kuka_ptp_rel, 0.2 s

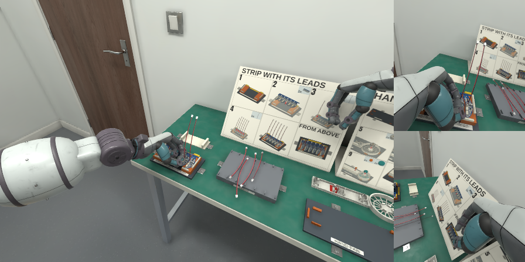R joints 91 59 -39 93 84 -84 13, 763 -380 198, -23 20 -95, 94 31 -17, 14, tips 21 40 153, 30 75 154, 6 75 154. L joints 84 59 -69 113 61 -31 68, 715 102 29, -4 -71 -70, -100 6 -1, 0, tips 26 -49 131, 28 -66 134, 9 -54 88. Torso joints 368. Base. Camera 240 9 531, 79 8 -61, 10 -100 0

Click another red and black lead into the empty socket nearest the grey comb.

R: PTP_REL {A1 0.00, A2 -0.03, A3 -0.01, A4 -0.10, A5 0.01, A6 0.01, A7 -0.07}
R: GRIP(14.2)
L: PTP_REL {A1 -0.28, A2 -0.27, A3 -0.03, A4 -0.23, A5 -0.39, A6 0.12, A7 0.08}
L: SET_middle({middle_x 0.0, middle_y 0.1, middle_z -2.3})
